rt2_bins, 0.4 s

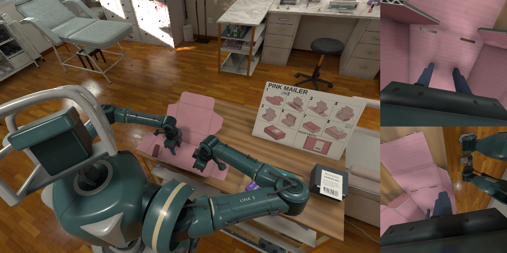R 341 -136 98, 2 30 -95, -100 -1 -3, 0. L 428 47 15, 0 0 -100, 100 2 0, 46. Base. Camera -60 -378 897, 56 36 -74, 43 -89 -10

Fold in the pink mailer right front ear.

0 111 112 93 126 132 129 255 128 128 128 128 128 128 148 128 128 128
